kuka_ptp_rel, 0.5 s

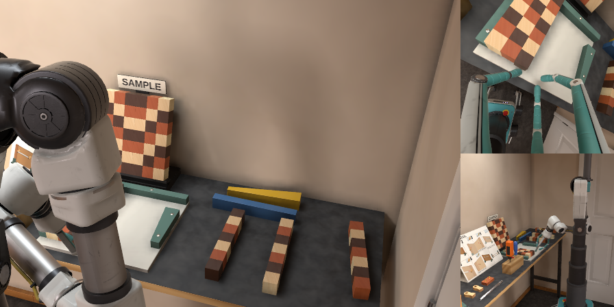R joints -13 13 -54 125 -34 -99 150, 331 -79 60, 46 -21 -86, -24 -96 10, 37, tips 0 -45 199, 13 8 200, -13 8 200. Torso joints 490. Base. Camera -566 -449 878, 85 2 -53, 4 -100 2

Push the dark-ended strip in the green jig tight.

PTP_REL {A1 -1.20, A2 -1.83, A3 2.66, A4 -1.46, A5 -0.63, A6 2.37, A7 -2.20}
